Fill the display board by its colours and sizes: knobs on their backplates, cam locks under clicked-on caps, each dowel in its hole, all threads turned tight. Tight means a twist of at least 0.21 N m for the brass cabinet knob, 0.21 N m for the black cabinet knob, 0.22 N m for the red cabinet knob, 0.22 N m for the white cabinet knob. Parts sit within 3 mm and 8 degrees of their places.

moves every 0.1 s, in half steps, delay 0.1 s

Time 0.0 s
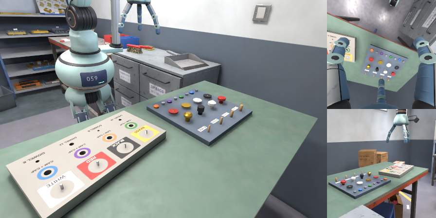C529 R476520451500600501580500559142t500418647i571541647m429541647e411426499

hold
B504501500
B515503500
B530505500
B544508500
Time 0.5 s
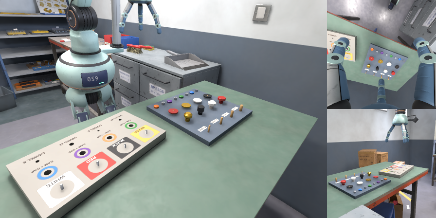C529 R478520449500600500580500559142t500418647i571541647m429541647e413426497

B553509500
B556510500
B555510500
B550509500
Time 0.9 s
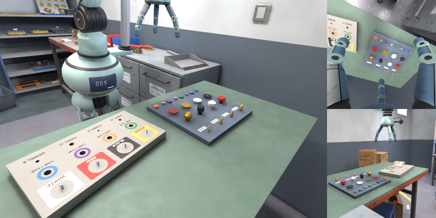C529 R496520432500600501580500559142t500418647i571541647m429541647e429425482

B542508501
B529505501
B513502500
hold
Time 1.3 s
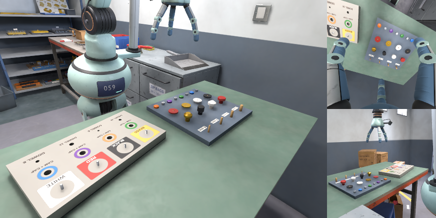C529 R509521420499600501580500560142t500418647i571541647m429541647e442425469

hold
hold
hold
hold
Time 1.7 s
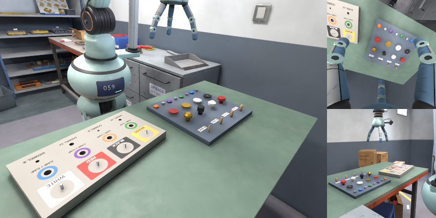C529 R508520421500600501580500560142t500418647i571541647m429541647e443426468

hold
hold
hold
R510498505t500502500i498499500m502499500
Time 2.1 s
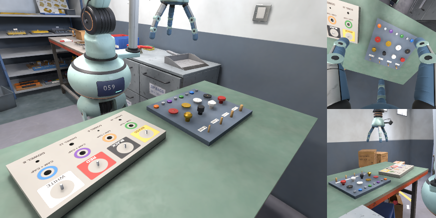C529 R508520421500600501580500560142t500418647i571541647m429541647e443426468

R523494512t500512500i490494500m510494500
R532492519i490494500m510494500
R538494523500498500500t500510499i491495499m509495499
R548496526t500507499i491495499m509495499
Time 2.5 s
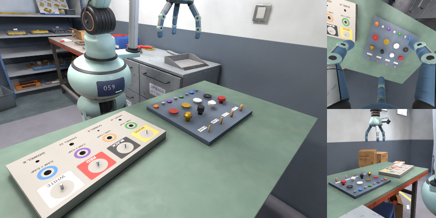C529 R513519424500600501580500560125t500429647i561535647m439535647e444426468

R555498529500498500500t500506500i490495500m510495500
R555508531500496500500t500505500i489494500m511494500
R555520529500496498500t500506500i489494500m511494500
R550530526500496498500t500507500i490494500m510494500
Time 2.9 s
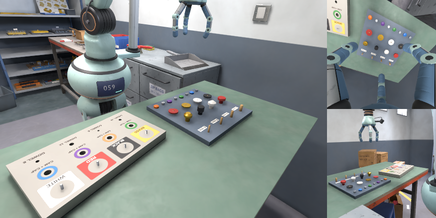C529 R525520430499600500579501562102t500437646i549529647m451529647e451428467

R544536524t500508500i490494500m510494500
R536548521502496500500t500509500i490494500m510494500
R530558517t500509500i490494500m510494500
R523564512500496498500t500509500i495497500m505497500
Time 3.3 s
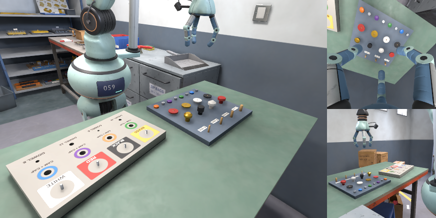C529 R534529435499600501577500564076t500447646i537522647m463522647e459431465

R519564510t500512500i496497500m504497500
R517566511500496498500t500512500i497498500m503498500
R515566509500496500500t500503500i495497499m505497499
R515568507500496500500t500515496i478487492m522487492
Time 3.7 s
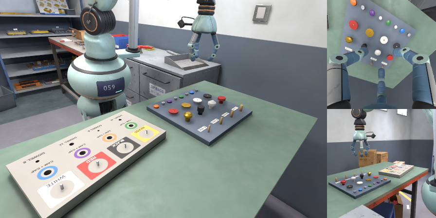C529 R538544438500600500575500566059t500461647i532518647m468518647e467436463

R512568505t500506499i493496498m507496498
R508568505500496498500t500520495i481489492m519489492
R508568505t500496502i511507504m489507504
R508566505500496500500
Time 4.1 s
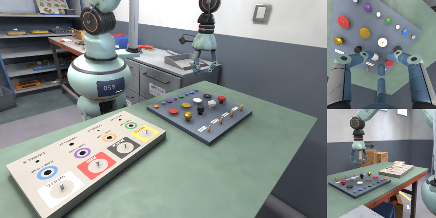C529 R540559439500600500574500568024t500475643i515509641m485509641e475441461

R506568503500496500500
R504568502
R502564502498496498500
R502556502
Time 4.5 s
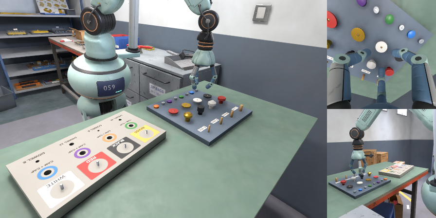C529 R542572440499600501572500569052t500465646i529517647m471517647e483448458

R502548502500498500500
R502538500500498500500
R500530500
R500518500500498500500
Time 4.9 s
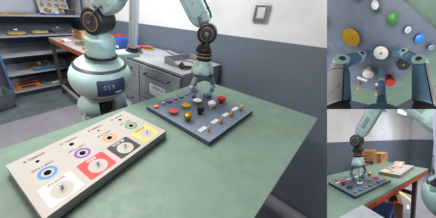C529 R542584440500600500571500571053t500465646i530517647m470517647e488454456

hold
hold
hold
R498510498t500505500i496497500m504497500
R498520498
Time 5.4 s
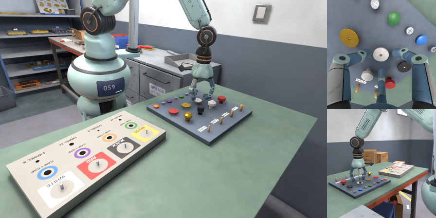C529 R542585440500600500570500571053t500465646i530517647m470517647e489455456

R498522498t500505500i496497500m504497500
R500518498t500505500i496498500m504498500
R500512500t500505500i496498500m504498500
R500506500t500505500i496498500m504498500
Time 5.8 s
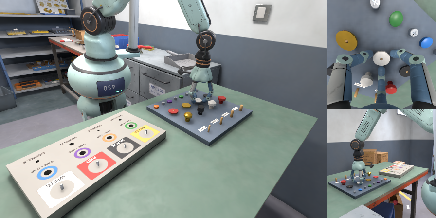C529 R542589440499600500570500571042t500471646i525514647m475514647e491458455

Rt500505500i496498500m504498500
Rt500499500i496498500m504498500
Rt500502499i498498499m503498499
Rt500506497i494496497m506496497
Rt500510496i490494495m510494495
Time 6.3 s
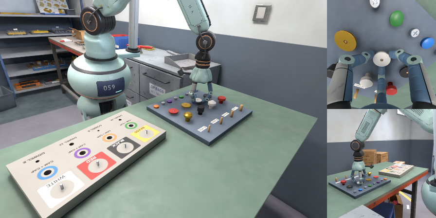C529 R542590440500600500570500571035t500474647i522513647m478512647e491458455

Ri489494495m511494495
R500498500t500509497m510495496
R500494500
R500488500
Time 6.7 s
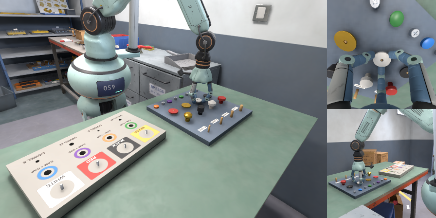C529 R542590440500600500570500571033t500476646i522513646m479512646e491458455

R500482500
R496472496
R491460489
R473456464
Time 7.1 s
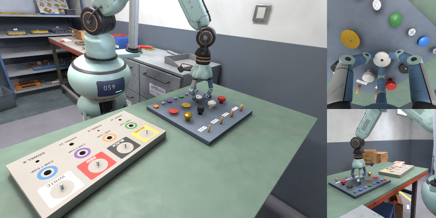C529 R541585439500600500570500571033t500476646i522513646m479512646e489456456

R453456440
R443464425
R438472417
R437480417
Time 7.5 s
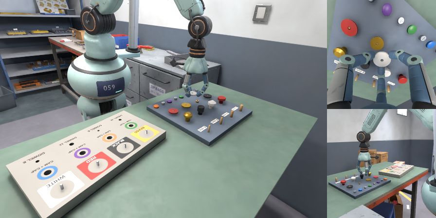C529 R531576425500600500570500571033t500476646i522513646m479512646e480449452

R437486417
R437490417
R435492417
R437496417i490493496m511496496
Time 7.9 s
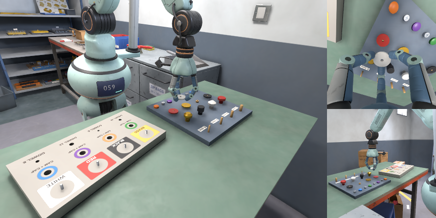C529 R517573407500600501570500571033t500476646i522513646m479512646e471447445

R436498415
R436500415
R434500415
R434500415
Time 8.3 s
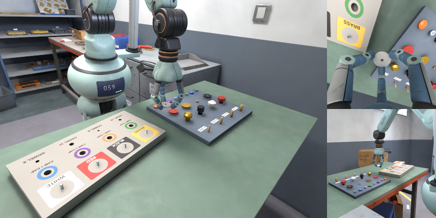C529 R505573391500600501570499571033t500476646i522513646m479512646e465448437

R437500417
R437500417
R436502415
R435504417
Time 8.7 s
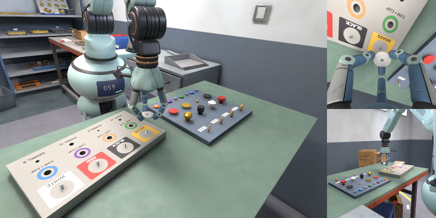C529 R489573370500600501570499571033t500476646i522513646m479512646e458451428

R434504415
R436504415
R437508417
R437510419
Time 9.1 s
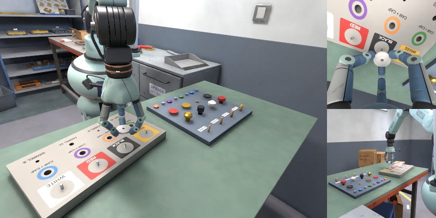C529 R474574351500600501570499571033t500476646i522513646m479513646e452458418

R437510419
R436512415
R437516417
R439522421
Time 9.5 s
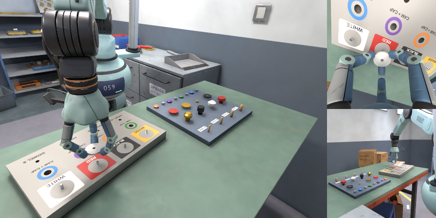C529 R461577333500600501570499571033t500476646i522513646m479513646e445470408

R443528427
R459530445
R475528466
R491516485
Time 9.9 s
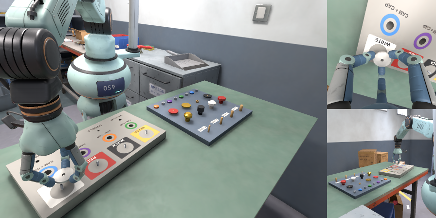C529 R450583319501600501570499572033t500476646i522513646m479513646e439486399

hold
Ri488493495m509494496
hold
R500500500
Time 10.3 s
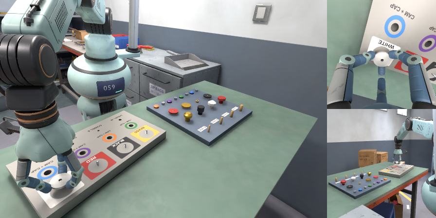C529 R449584318500600500570500571033t500476646i522513646m479512646e438490398

R500502498
R500506496
R500506496
R500506498
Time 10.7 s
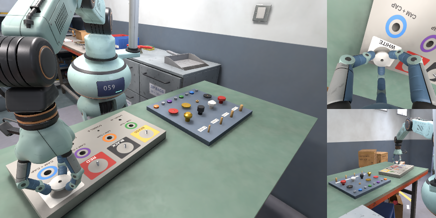C529 R449585317500600500570500571033t500476646i522513646m479512646e438490398

R502506500
R502508500
R500506500
R500504500m510496496
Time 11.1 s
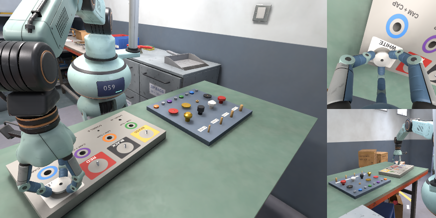C529 R449586317500600500570500571033t500476646i522513646m479512646e438492397

R500502500
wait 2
R500502500t500504499i494496498m505498498
Rt500499500i499500500m500499500
Rt500498500i502501500m498501500
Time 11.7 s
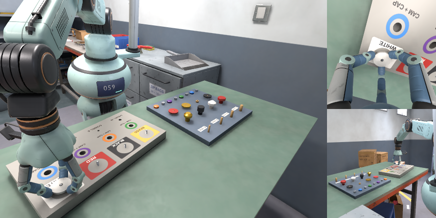C529 R449587317500600500570500571033t500476646i522513646m479512646e438492397

R500498500t500496500i504502500m497502500
R505484510t500491500i508504500m492505500
R514468523
R532462547i504503500
